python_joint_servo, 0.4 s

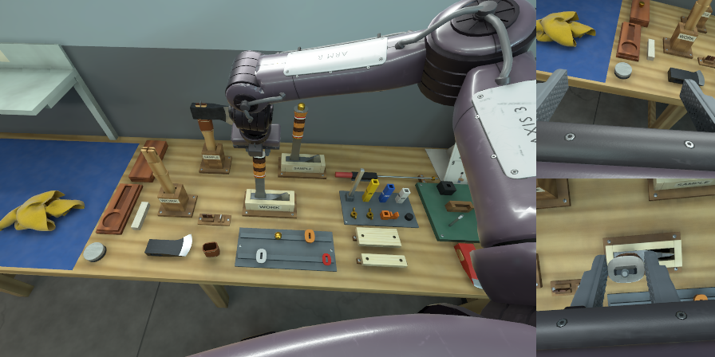R joints 106 19 -115 88 -68 -8 -6, 594 -96 276, 38 -11 -92, -27 -96 0, 35. L joints 35 128 -114 110 52 34 -88, 265 542 305, 88 -24 -42, -22 -97 10, 110. Torso joints 816. Base. Head -13 52. Camera 127 -14 760, 60 -14 -79, -22 -97 0
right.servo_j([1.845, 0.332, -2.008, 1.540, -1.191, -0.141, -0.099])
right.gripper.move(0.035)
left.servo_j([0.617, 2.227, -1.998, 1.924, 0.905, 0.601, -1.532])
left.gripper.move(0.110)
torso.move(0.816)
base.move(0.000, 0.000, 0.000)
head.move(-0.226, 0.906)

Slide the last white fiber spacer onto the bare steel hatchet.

right.servo_j([1.835, 0.334, -2.013, 1.540, -1.178, -0.155, -0.099])
right.gripper.move(0.030)
